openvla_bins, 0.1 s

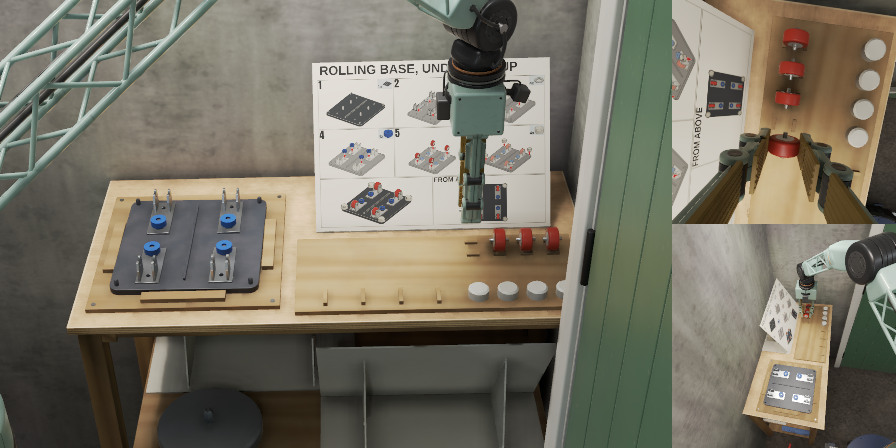R 225 -37 1826, 3 81 58, 0 58 -81, 37. Base. Camera 1145, -2 -81 -58

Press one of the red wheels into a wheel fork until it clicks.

111 127 124 128 128 128 42 128 128 128
